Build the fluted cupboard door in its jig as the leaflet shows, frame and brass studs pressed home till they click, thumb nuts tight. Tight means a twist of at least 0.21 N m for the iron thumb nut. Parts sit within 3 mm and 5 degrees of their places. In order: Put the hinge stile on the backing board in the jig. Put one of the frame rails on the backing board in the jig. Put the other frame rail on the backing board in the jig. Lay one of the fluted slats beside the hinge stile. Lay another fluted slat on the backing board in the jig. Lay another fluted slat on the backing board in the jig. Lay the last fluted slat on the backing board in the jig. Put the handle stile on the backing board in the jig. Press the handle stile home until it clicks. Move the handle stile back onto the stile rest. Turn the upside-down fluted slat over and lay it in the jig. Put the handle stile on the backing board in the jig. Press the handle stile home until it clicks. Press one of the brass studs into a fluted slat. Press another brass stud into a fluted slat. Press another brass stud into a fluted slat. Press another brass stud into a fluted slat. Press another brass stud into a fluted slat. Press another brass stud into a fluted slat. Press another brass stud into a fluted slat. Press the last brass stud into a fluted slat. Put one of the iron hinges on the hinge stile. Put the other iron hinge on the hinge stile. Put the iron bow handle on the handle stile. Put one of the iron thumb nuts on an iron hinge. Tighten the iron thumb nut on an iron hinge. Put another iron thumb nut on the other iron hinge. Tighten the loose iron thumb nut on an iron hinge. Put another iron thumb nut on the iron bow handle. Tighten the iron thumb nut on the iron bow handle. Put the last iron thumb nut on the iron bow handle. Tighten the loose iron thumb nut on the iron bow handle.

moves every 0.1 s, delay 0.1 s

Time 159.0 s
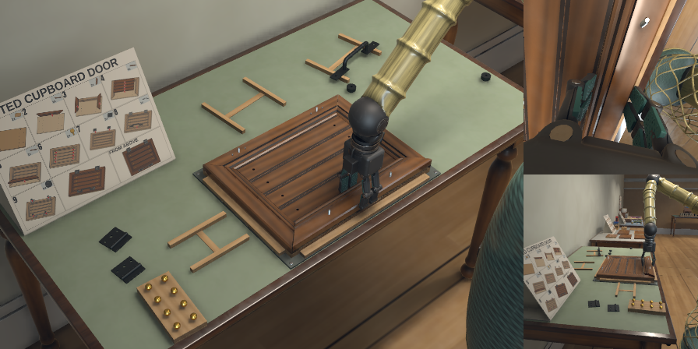C545 R559829569500600500563500422058e631689619

hold
R500500501
R500500500
R500501500500500500500
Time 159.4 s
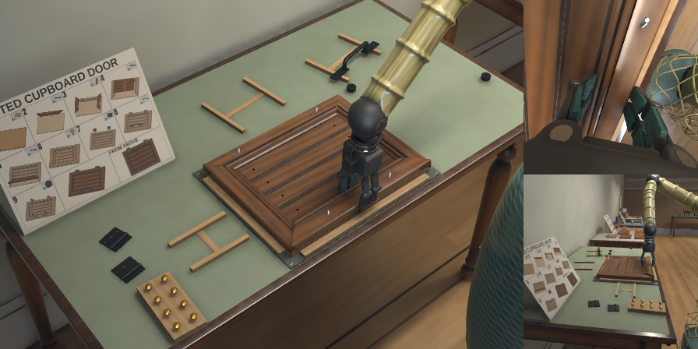C545 R559829569500600500563500422058e631689620

R500502500
hold
R500502500
hold
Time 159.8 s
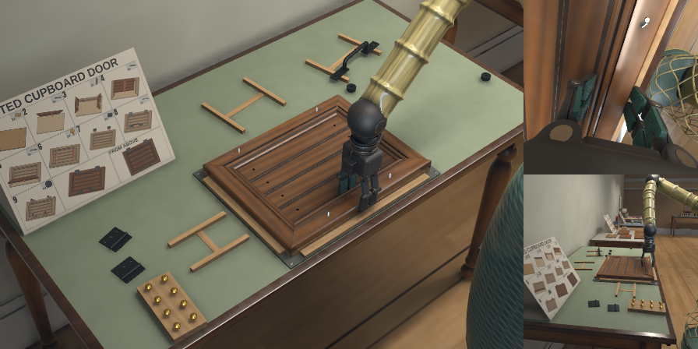C545 R559830569500600500563500422058e630689619

hold
hold
R499499500500500500510
R499499500500500500507
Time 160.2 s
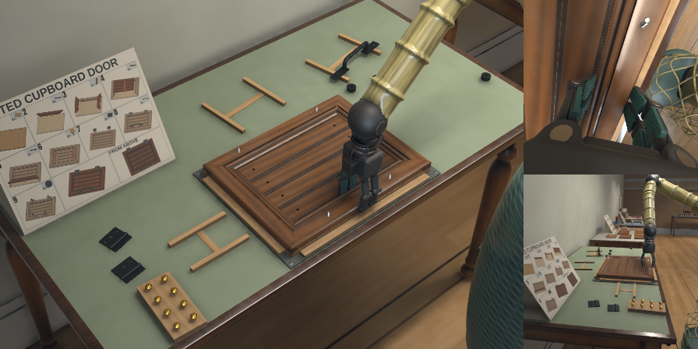C545 R559830569500600500563500422061e630690620

hold
hold
hold
R500498499
R500495499e504500501
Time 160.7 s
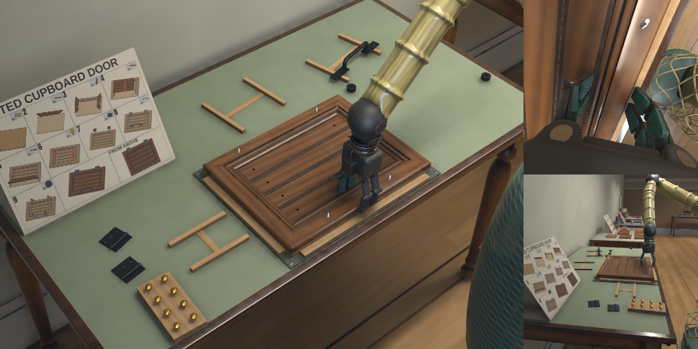C545 R559830569500600500563500422065e630689620

R500494500
R501494500
R500494499
R500494499500500500460
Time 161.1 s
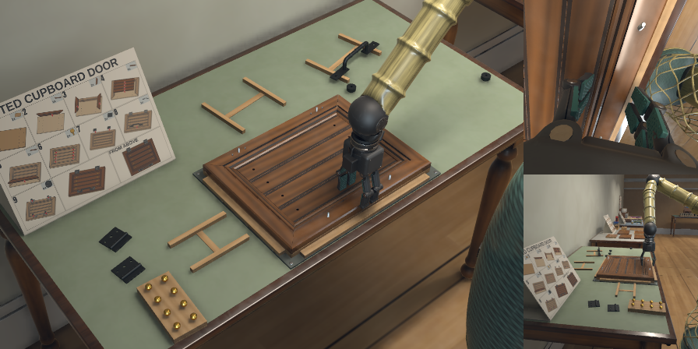C545 R559827569500600500563500422065e632688620

R500496500500500500460
R500497500500500500460
R501499498500500500460
R502499496500500500479
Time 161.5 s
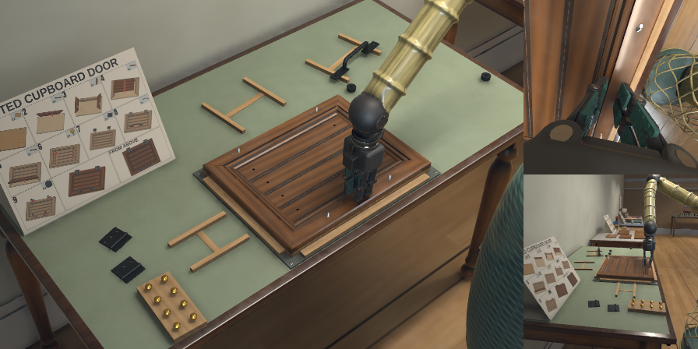C545 R559826569500600500563500422009e633688619

R502501496
R501502498
R500504499
R500505500
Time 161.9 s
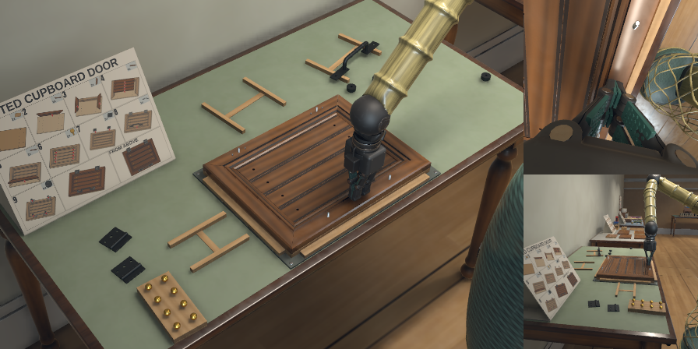C545 R560827568500600500563500422000e632688619

R500505500
R500504500
R500504500
R500506500
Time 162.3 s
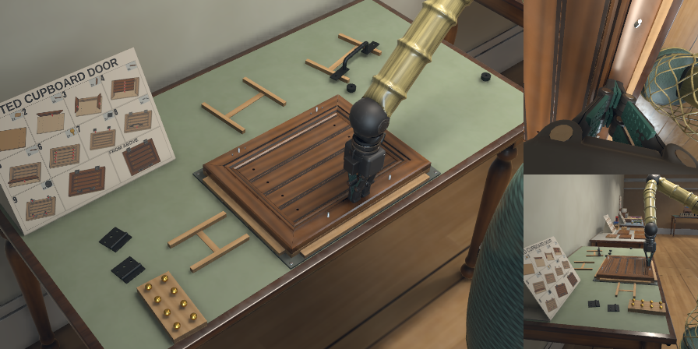C545 R560828568500600500563500422000e631688619

R500507500e497506502
R500509500e497508503
R500511500
R499500500500500500500
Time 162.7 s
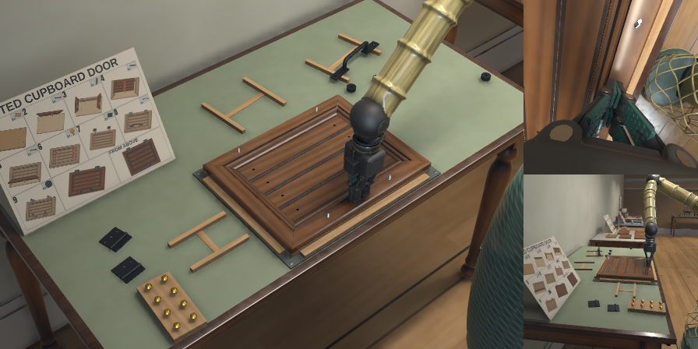C545 R560829568500600500563500422000e631689620

hold
R500500500
hold
hold
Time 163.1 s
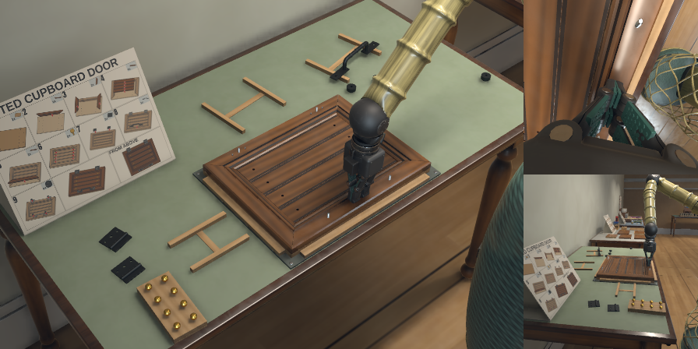C545 R560829568500600500563500422000e631689619

hold
R500492499
R500485499
R500480499
R500479500e513491499
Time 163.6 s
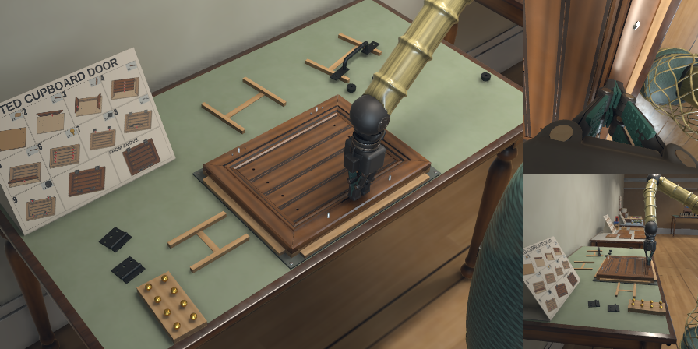C545 R560824568500600500563500422000e634685618

R500482500e512494500
R500488500
R500495499
hold
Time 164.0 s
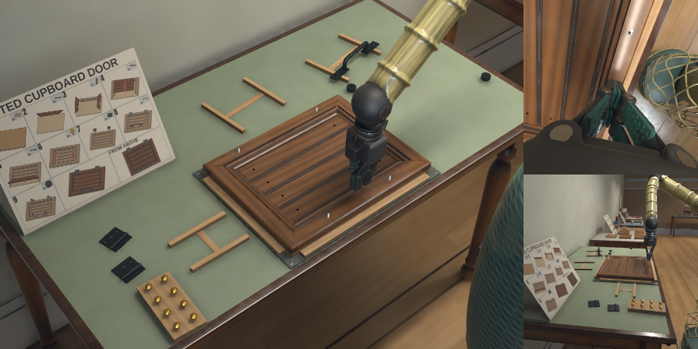C545 R560818568500600500563500422000e638683618

hold
hold
R500499500
B500500501
B500500510
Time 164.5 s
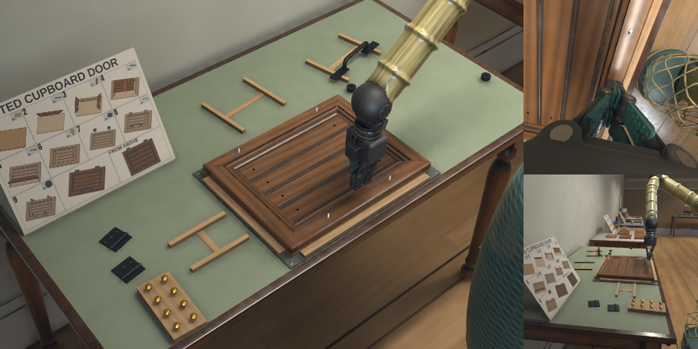C545 R560818568500600500563500422000e637683618

B500500527
R498501499 B500500544
B500500555
B500500557
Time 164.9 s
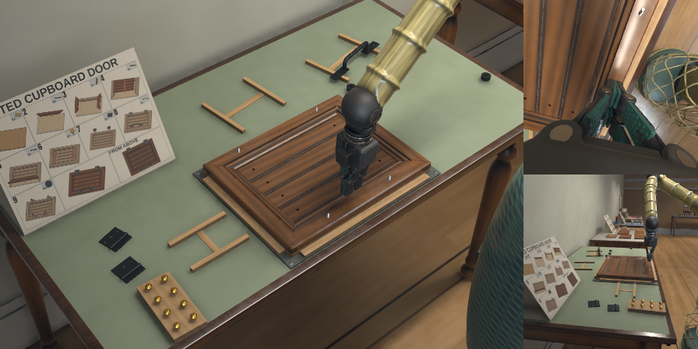C545 R549818559500600500570500429000e618683616

R500499499 B500500552
B500500541
B500500522
R502500501
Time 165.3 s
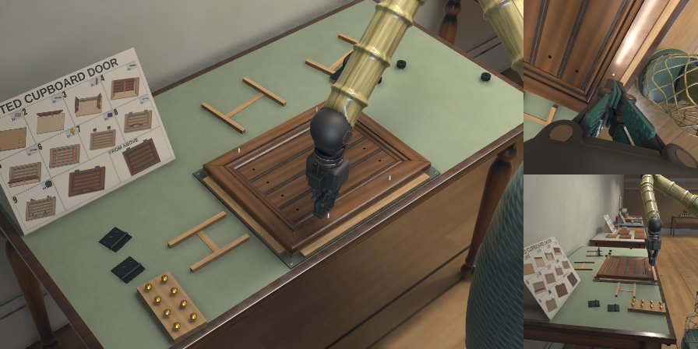C545 R535818544500600500579500439000e599683611

hold
hold
hold
hold
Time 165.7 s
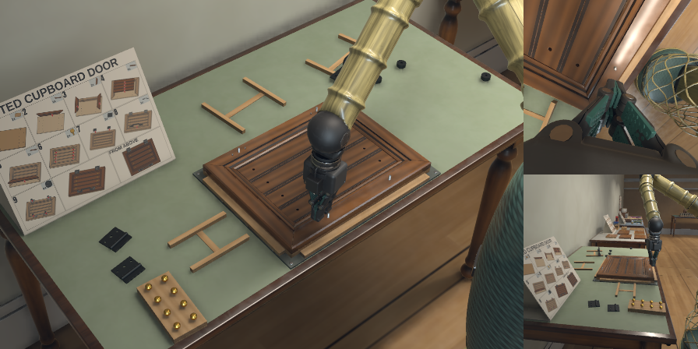C545 R536818544500600500579500439000e599683611

hold
R491495495500501500528
R479490490500502500500
R466491484500503500500
